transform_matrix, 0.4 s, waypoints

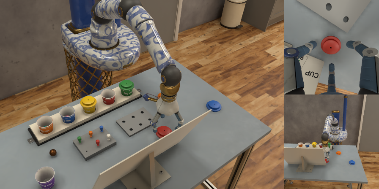R 658 -70 52, 0 0 -100, -2 100 0, 85, tips 0 -51 146, 44 25 147, -44 25 147. Base. Camera 1257 -663 949, -59 46 -66, 59 81 4
matrix: -1.000 -0.018 0.000 0.658 -0.018 1.000 -0.002 -0.070 0.000 -0.002 -1.000 0.052; gripper: 0.085; thumb: 0.000 -0.051 0.146; index: 0.044 0.025 0.147; middle: -0.044 0.025 0.147
base: 0.000 0.000 0.000

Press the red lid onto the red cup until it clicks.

matrix: -1.000 -0.011 0.006 0.660 -0.011 1.000 0.003 -0.073 -0.006 0.003 -1.000 0.029; gripper: 0.061; thumb: 0.000 -0.038 0.146; index: 0.034 0.019 0.147; middle: -0.034 0.019 0.147
